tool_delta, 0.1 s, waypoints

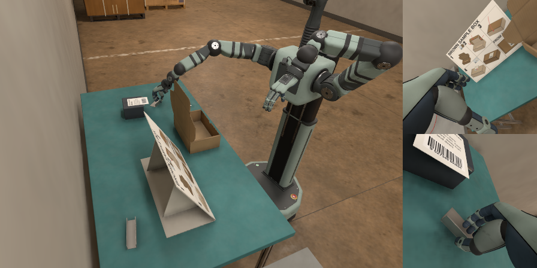R -225 827 1343, -1 100 0, -92 -1 39, 18, tips 13 24 105, 18 55 105, 3 53 105, -10 54 102. L 306 501 829, 0 100 0, 82 0 57, 81, tips 13 10 103, 18 -89 104, 3 -89 105, -11 -90 102. Base. Camera 854, 3 63 78, 100 -5 0

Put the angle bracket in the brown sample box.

R500500506500500499486t500508500i500494500m500491500r500491500 L500500500500500500500 B500500501
